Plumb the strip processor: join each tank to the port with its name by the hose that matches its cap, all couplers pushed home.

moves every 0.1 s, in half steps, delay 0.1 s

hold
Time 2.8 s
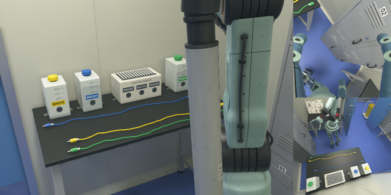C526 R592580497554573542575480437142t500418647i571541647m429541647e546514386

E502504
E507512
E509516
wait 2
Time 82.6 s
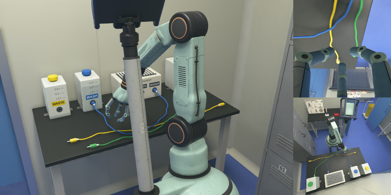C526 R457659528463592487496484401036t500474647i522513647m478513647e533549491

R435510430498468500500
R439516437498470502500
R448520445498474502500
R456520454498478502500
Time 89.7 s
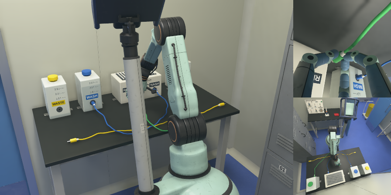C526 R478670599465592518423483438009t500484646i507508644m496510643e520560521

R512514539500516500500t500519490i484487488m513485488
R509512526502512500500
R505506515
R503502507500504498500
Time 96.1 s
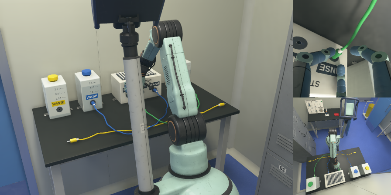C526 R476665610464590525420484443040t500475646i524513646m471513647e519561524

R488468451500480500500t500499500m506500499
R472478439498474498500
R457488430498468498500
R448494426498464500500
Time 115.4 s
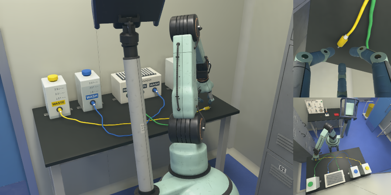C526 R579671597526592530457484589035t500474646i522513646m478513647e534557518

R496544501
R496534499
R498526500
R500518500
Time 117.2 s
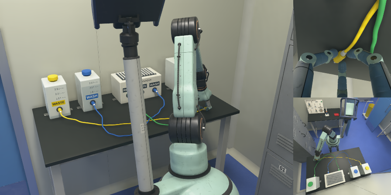C526 R578681597526592530458483589020t500483646i515510646m483511647e536560524

R500506500t500501499i499498499m504497498
Rt500512494i485490491m517489490
Rt500521488i474484482m528482481
Rt500526485i471482477m530480476
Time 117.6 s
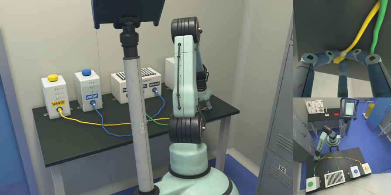C526 R578681597527592530457483589011t500484646i508509644m492510644e536560524

Ri476482480m524481480
R500506500t500525485m521481481
hold
hold
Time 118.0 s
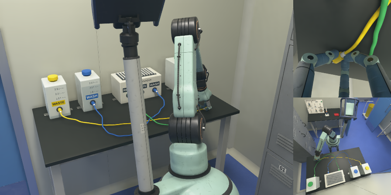C526 R578681597527592530457483589009t500484645i507508643m496510643e536560524

R500500502500498500500
R497492504
R494478509502496500500t500523487i480484483m517482484
R491468513502492500500t500518491i486487489m512485489
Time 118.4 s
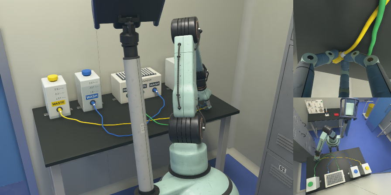C526 R577679598526592531456483588009t500484645i507508643m496510643e535559523

R484464517500486500500
R475464522500482500500
R464470525500476502500
R456474528500470502500
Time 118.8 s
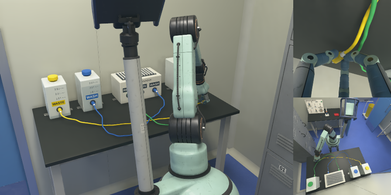C526 R572671602521592534444483581009t500483646i507508643m495510643e534557519

R451478531500466500500
R449480530502464500500
R449480530502466500500
R449480530500466500500
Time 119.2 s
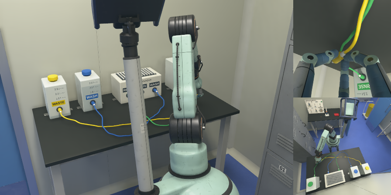C526 R561667609513591539425483564009t500483646i507508643m495510643e532557518

R451480531500466502500
R449482529500464502500
R449488522502464500500
R446492514502466500500
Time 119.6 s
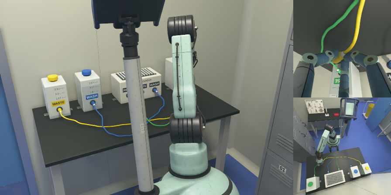C526 R547663616501591541409484538009t500483646i507508643m495510643e531557519

R444498503500466502500
R440504496500466502500
R438510492500466502500
R439510490502464500500
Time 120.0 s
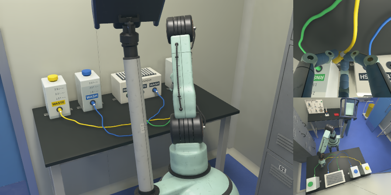C526 R536664615491592539403483517009t500483646i507507643m496509643e529557519

R441510490502466500500t500521489i484487487m514485488
R441510490500466502500t500523488i481486485m516484486
R438512492500466502500t500522488i482486486m515485487
R440510494500466502500t500520490i485488489m512486490
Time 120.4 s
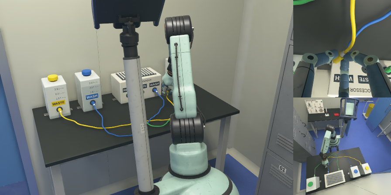C526 R522666613481591536402483491009t500483646i507507643m496509643e528558519

R444512497500464500500
R448514504500466500500
R449516508500466502500
R454516513500466502500
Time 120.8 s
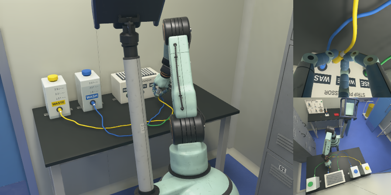C526 R508670614471591529409483462009t500483647i507507643m496509643e526560524

R458516514500470500500m513486489
R465514513502474500500
R476510509502482502500
R487506505500490502500
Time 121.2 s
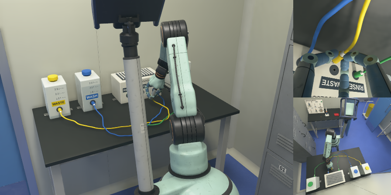C526 R502672616467591524416484448009t500483647i507507643m496509643e525564530

R493502503500494500500
hold
hold
hold
R495498503498502500500
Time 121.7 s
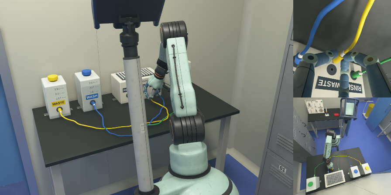C526 R501673616466591523418484445009t500483647i507507643m496509643e525564531

R486496507
R477494514496502499500
R473492515496504497500
R474494515496504497500
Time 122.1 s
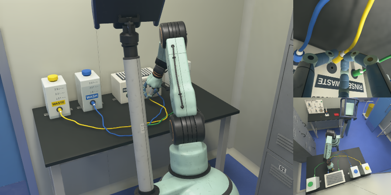C526 R497672618467592522417483447009t500483647i507507643m496509643e523566532

R483494515
R489496514
R491500513
R494502509
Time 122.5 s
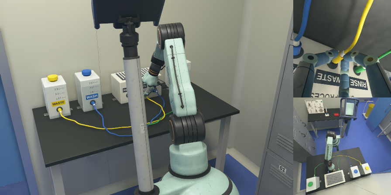C526 R493671622468593521416483448009t500483647i507507643m496509643e522567534

R496500507
hold
Rt500523488i482486486m515484486
Rt500525486i479485483m518482484
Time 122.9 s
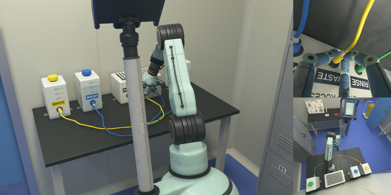C526 R493671622468593521416483448009t500483647i507507643m496510643e522568535

Rt500527483i476483480m520481480
R500500502
R499500504t500527484
R496500507
R496500511
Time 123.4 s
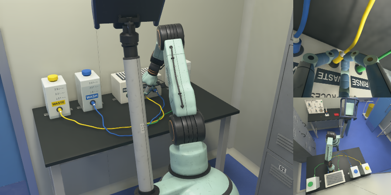C526 R493671623468593521416483448009t500484646i507507643m496510643e522568535

R493500515
R493500515504500501500
R495500515507502504500
R493500515509502506500
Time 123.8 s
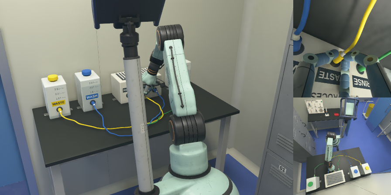C526 R492671624468592523416483448009t500484646i508508643m497510643e522569536

R493500515509500504500
R496500511508500502500
hold
hold
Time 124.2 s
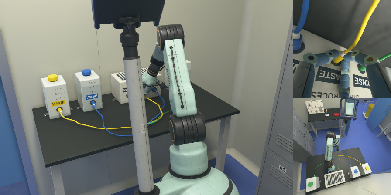C526 R492671625466590526416484448009t500484646i508508643m497510643e522568535

R499498506
R500498502
R502500498
R503500495
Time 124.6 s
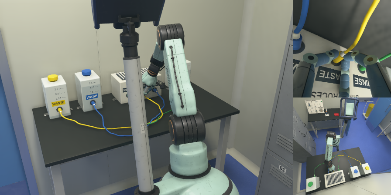C526 R492671625466590527416484448009t500484646i507508643m496510643e522567534

hold
R503498496
hold
hold
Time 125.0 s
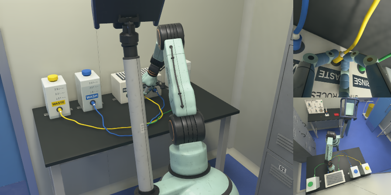C526 R492671625466590527416484448009t500484646i506507643m496510643e522567534

R500500498
hold
hold
hold
R500500500
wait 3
Rm521482480
Rt500524487i480485484m518483484
Rt500512493i493492494m506490494
Rt500500499i507500502m491498502
Rt500496500i511503503m487501503
Ri511503503m488501503
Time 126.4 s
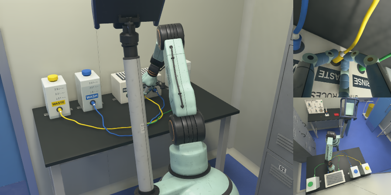C526 R492671625466590527416484448012t500481647i509508644m493509644e522567534

Rt500498500i510502503m489502503
Ri508501502m490501502
Rt500499500i506501501m490501502
R502494500t500498500i506502501m487502502
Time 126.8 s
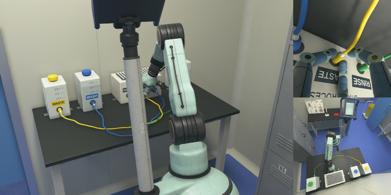C526 R492671624466590527416484447024t500479647i520511647m486510645e522567534

R507488495t500499500i504501500
R509484494t500498500i503501500m486502502
R507486493t500498500m488502501
R511480488t500498500i499500500m490502501
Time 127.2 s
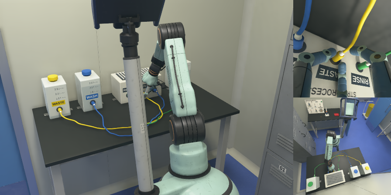C526 R494669623466590527416484448035t500477647i524513647m477512647e523565532

R514470482t500497500
R520462471t500497500i499501499m500501500
R526454460t500497500i500501499m505500499
R528446451t500497500i502502499m505501499
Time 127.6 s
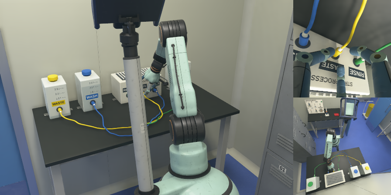C526 R497662618466590527416484448041t500474647i523513647m471514647e525560523

R530444443i502501500
R531444437t500497500i503502500m500501500
R531442437t500498500i502501500
R530446443t500497500i503502500m498501500
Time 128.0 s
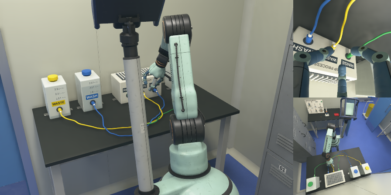C526 R504649605466590528416484448043t500470647i525515646m474515647e527553507

R527454446t500499500i501501500m499501500
R520466459t500498500i502501500m498501500
R511476474t500498500
R505488487
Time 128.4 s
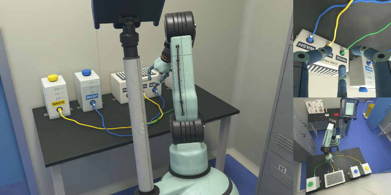C526 R509639594466590528416484448048t500468647i528516646m472516647e527550496

hold
hold
hold
hold
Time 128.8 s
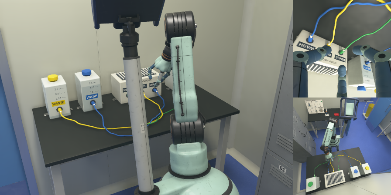C526 R510639594466590527416484448049t500467647i528516646m472516647e527550495

hold
hold
hold
hold
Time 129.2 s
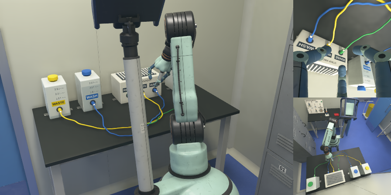C526 R509639594466590527416484448049t500467647i528516646m472516647e527550495

hold
hold
hold
hold
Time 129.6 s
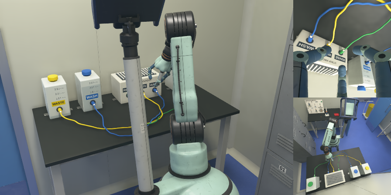C526 R509639594466590527416484448049t500467647i528516646m472516647e527550495

done
